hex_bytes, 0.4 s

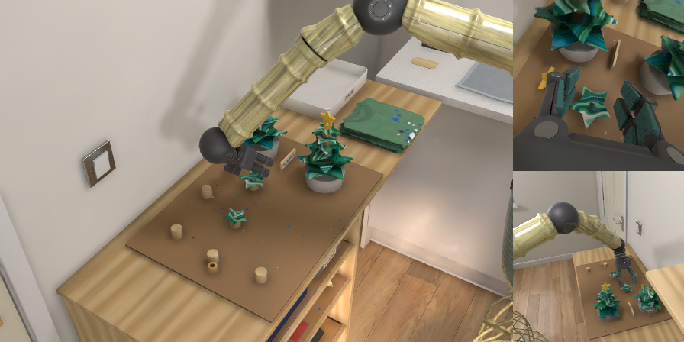R -38 1060 1271, 36 73 58, 85 0 -52, 64. Camera 1151, -2 65 76, 100 3 0

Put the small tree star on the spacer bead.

7F67FF8108008008006D4
